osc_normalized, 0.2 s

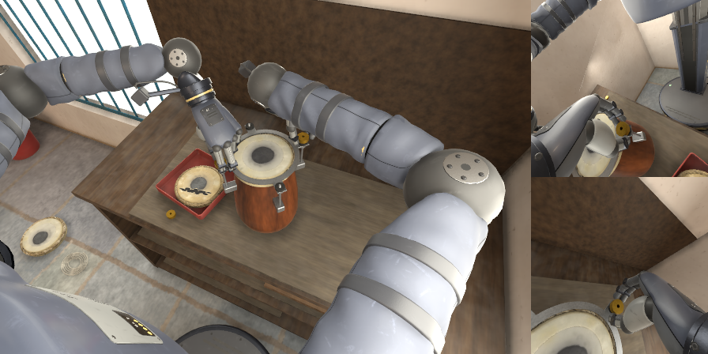R 614 -63 294, -1 0 -100, 87 -49 -1, 27, tips 15 25 125, 24 67 125, 6 68 126, -10 42 56, -22 42 51. L 467 79 295, 0 0 -100, 48 88 0, 26, tips 15 -26 124, 24 -67 126, 6 -67 125, -10 -43 56, -22 -42 51. Base. Camera 143 -209 789, 53 29 -80, 43 -90 -4

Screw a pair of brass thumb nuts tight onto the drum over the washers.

[0.002, -0.001, -0.003, -0.004, 0.002, 0.515, 0.41, 0.000, 0.000, 0.000, 0.000, 0.000, 0.000, 0.000, 0.000, 0.000, 0.000, 0.000, 0.000, 0.000, 0.000, 0.000, 0.006, 0.002, -0.003, 0.006, -0.002, 0.509, 0.44, 0.000, 0.000, 0.000, 0.000, -0.009, 0.000, 0.000, 0.006, -0.003, 0.001, 0.008, 0.013, 0.000, 0.000, 0.000, 0.000, 0.000, 0.000]
